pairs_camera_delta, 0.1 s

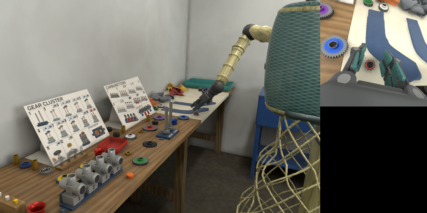R 264 -2 1935, -58 57 59, 59 -21 78, 47. Base. Camera 601, 2 -96 -28

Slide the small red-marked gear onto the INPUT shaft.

position x=+1 y=+6 z=+1 rotation rx=+0.4 ry=+0.2 rz=-0.5 | base forward=+0 left=+0 turn_left=+0.0
